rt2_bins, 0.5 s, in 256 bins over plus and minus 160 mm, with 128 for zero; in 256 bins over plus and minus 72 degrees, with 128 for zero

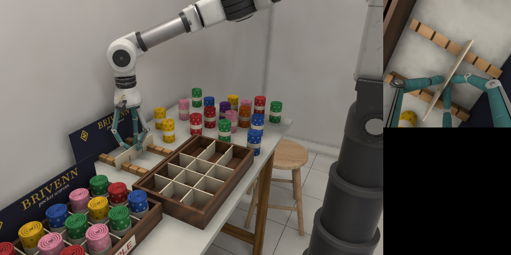R 623 43 45, -1 0 -100, 100 1 -1, 13, tips 0 -13 199, 11 7 200, -11 7 200. Base. Camera 28 640 531, 48 -75 -46, -85 -53 -2

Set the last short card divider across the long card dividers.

0 128 128 128 128 128 128 255 128 129 128 125 126 128 134 124 128 128 128 128
